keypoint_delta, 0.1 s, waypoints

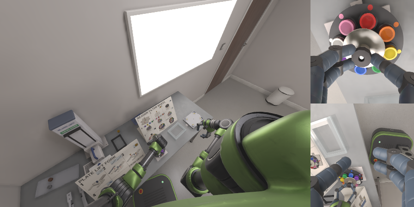R 348 751 343, -15 99 2, 48 9 -87, 32, tips 0 -25 146, 12 24 146, -12 24 146. L 19 935 294, 3 99 -11, -31 12 94, 20, tips 0 20 145, 12 -18 147, -12 -17 147. Base. Camera 1823, 0 77 64, 100 0 0

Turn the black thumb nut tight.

R500500500503501497499500505t500499499i500499500m500500500 L508499501505498489467502517t500491497i500506498m500507497 B500500500
